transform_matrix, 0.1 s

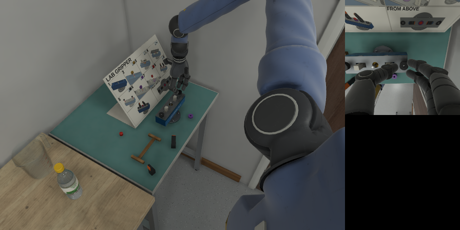R 229 -915 128, -1 0 -100, -61 -79 0, 20, tips 0 -22 176, 15 21 178, -15 20 178. Base. Camera 313 60 1071, -4 -65 -76, -100 5 0
matrix: 0.789 -0.614 -0.007 0.229 -0.614 -0.789 0.002 -0.915 -0.007 0.002 -1.000 0.128; gripper: 0.020; thumb: 0.000 -0.022 0.176; index: 0.015 0.021 0.178; middle: -0.015 0.020 0.178
base: 0.000 0.000 0.000

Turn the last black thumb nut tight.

matrix: 0.773 -0.634 -0.007 0.228 -0.634 -0.773 -0.005 -0.916 -0.002 0.009 -1.000 0.118; gripper: 0.012; thumb: 0.000 -0.018 0.176; index: 0.015 0.017 0.178; middle: -0.015 0.015 0.178
